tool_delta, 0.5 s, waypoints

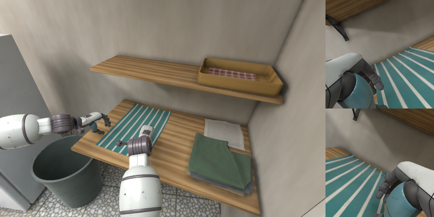R -82 646 610, -5 93 37, 27 -35 90, 35, tips 21 30 153, 30 85 155, 5 86 154. L -341 644 704, 30 92 26, -35 36 -87, 34, tips 21 -31 153, 30 -85 155, 6 -86 154. Base. Camera 1504, 1 57 82, 100 -2 0

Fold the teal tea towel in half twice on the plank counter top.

R499503507501500500499t500500500i500500500m500500500 L499496506499500500501t500500500i500500500m500500500 B498500500
